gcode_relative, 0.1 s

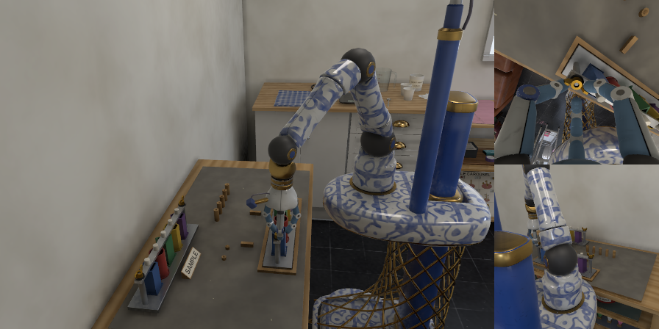R 354 365 1017, 2 0 -100, 5 -100 0, 26, tips 0 -22 146, 16 12 146, -19 11 146. Base. Camera 270 1264 1681, 17 -88 -45, -98 -17 -4

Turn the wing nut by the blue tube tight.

G91 G1 X-0.1 Y-0.2 Z0.6 A0.0 B0.0 C0.8 S22.7
